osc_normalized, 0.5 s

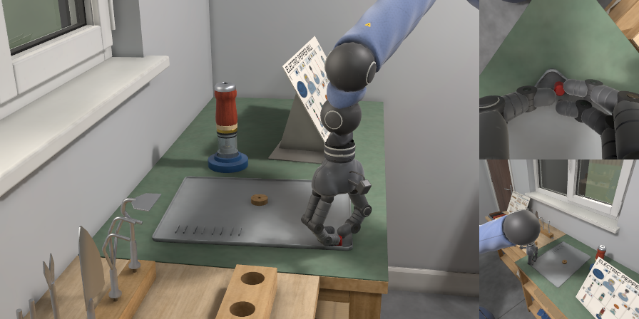R 360 -627 18, 1 0 -100, 100 -2 1, 4, tips 0 -16 158, 15 15 161, -15 6 158. Base. Camera 1051 274 647, -43 -82 -37, -88 48 -3

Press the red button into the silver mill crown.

[0.001, -0.034, 0.094, 0.000, 0.000, 0.000, 1.00, 0.000, 0.000, 0.000, 0.000, 0.000, 0.000, 0.000, 0.000, 0.000, 0.000, 0.000, 0.000]
